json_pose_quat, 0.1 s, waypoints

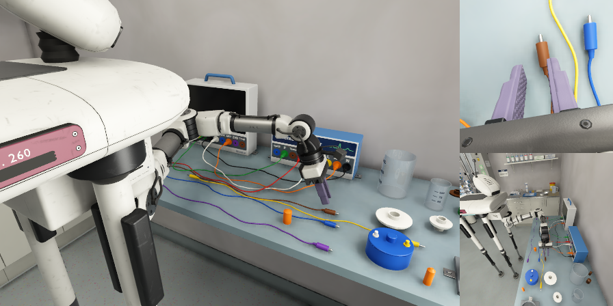R 665 -330 49, 4 -39 -92, -100 -10 0, 24. Base. Camera -103 -472 535, 77 47 -42, 51 -86 -2
{"arm": {"position": [0.665, -0.330, 0.049], "rotation": [0.134, 0.725, -0.659, 0.150], "gripper": 0.024}, "base": [0.000, 0.000, 0.000]}

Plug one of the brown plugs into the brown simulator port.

{"arm": {"position": [0.658, -0.335, 0.044], "rotation": [0.138, 0.712, -0.672, 0.146]}, "base": [0.000, 0.000, 0.001]}
